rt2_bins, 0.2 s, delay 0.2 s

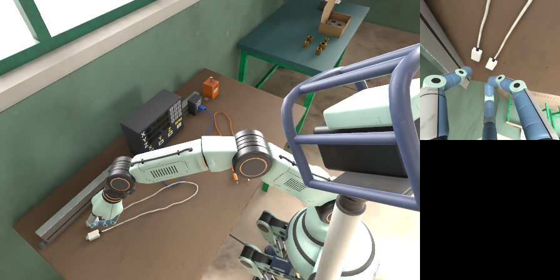R 574 469 84, 31 42 -85, -81 59 -1, 23, tips 0 -45 147, 6 2 144, -7 2 145. Base. Camera 92 557 885, 35 -55 -76, -84 -55 1

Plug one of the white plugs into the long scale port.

0 127 133 115 126 129 133 241 128 128 128 128 128 128 128 128 128 128 128 128
